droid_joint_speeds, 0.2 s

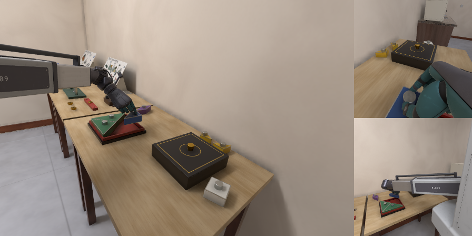R joints -50 82 145 -48 -85 145, 592 393 119, 54 12 -83, 22 -98 0, 5, tips 16 29 122, 16 65 123, 7 33 70, -8 29 64, -17 31 56. Torso joints 685. Base. Camera 376 -388 448, 48 78 -40, 87 -48 11

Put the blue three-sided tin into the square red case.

[0.02, -0.03, -0.003, 0.02, 0.07, -0.04, 1.00, 0.000, 0.000, 0.000, 0.000, 0.000, 0.000, 0.000, 0.000, 0.000, 0.000, 0.000, 0.000, 0.000, 0.000, 0.000, 0.000, 0.000, 0.000, 0.00]
